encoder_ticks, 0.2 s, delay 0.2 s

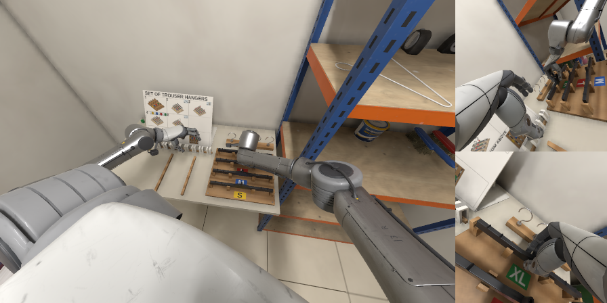R joints 72 -8 -100 54 39 -46 78, 623 275 913, -1 -1 -100, 89 47 -1, 9, tips 16 37 134, 25 63 135, 6 62 135, -11 61 131. L joints -29 53 14 125 72 -36 -16, 440 474 1025, 34 -19 -92, -87 32 -38, 81, tips 11 -3 134, 25 -101 136, 7 -99 135, -11 -43 71. Torso joints 900. Base. Head 33 51. Camera 118 47 1593, 53 34 -78, 55 -84 0
2866,1955,912,2658,2495,1523,2936,9,16,37,134,25,63,135,6,62,135,-11,61,131,1718,2652,2204,3472,2868,1640,1864,81,11,-3,134,25,-101,136,7,-99,135,-11,-43,71,900,0,0,2048,2424,2627

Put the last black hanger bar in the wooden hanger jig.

2885,1978,932,2710,2498,1490,2940,24,15,30,134,25,71,135,6,71,135,-11,72,131,1921,2462,2086,3424,2347,1357,2287,49,14,-20,134,25,-84,136,7,-81,135,-11,-43,71,901,0,0,2048,2424,2627
